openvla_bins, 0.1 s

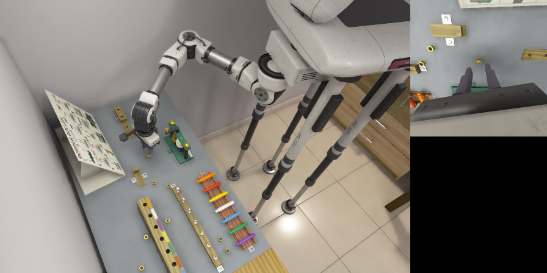R -234 49 1165, -9 58 81, -71 -61 36, 29. Base. Camera 1056, 10 -58 -81

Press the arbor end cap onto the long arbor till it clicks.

128 130 130 128 128 128 68 128 128 128
